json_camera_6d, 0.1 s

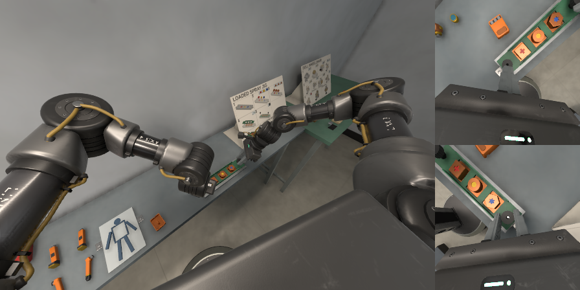R 111 75 723, -47 60 64, -5 -74 67, 27. L -60 162 596, 1 30 95, 95 29 -10, 0. Base. Camera 634, 0 -67 -74
{"right": {"position": [0.111, 0.075, 0.723], "rotation": [-0.880, -0.287, -0.379, -0.045, -0.743, 0.667], "gripper": 0.027}, "left": {"position": [-0.060, 0.162, 0.596], "rotation": [0.306, -0.908, 0.286, 0.952, 0.290, -0.099], "gripper": 0.000}, "base": [0.000, 0.000, 0.000]}

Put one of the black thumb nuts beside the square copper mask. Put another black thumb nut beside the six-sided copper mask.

{"right": {"position": [0.110, 0.075, 0.724], "rotation": [-0.896, -0.266, -0.356, -0.045, -0.742, 0.669], "gripper": 0.037}, "left": {"position": [-0.060, 0.161, 0.598], "rotation": [0.306, -0.896, 0.322, 0.952, 0.286, -0.110], "gripper": 0.037}, "base": [0.000, 0.000, 0.000]}
